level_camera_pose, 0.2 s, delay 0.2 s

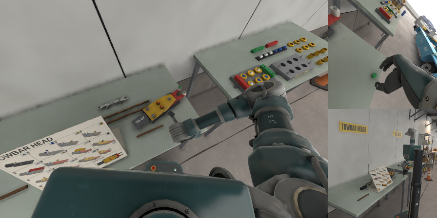R 148 679 195, 0 100 -1, 91 0 42, 42, tips 15 18 124, 24 76 126, 6 75 125, -10 40 66, -22 39 60. Base. Head 4 62. Camera 732, 0 89 46, 100 0 0
R537670299500600499591500542042t500500500i500500500m500500500r500500500l500500500 B500500500 E500500

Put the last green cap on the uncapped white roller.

R537672301500600499591500542042
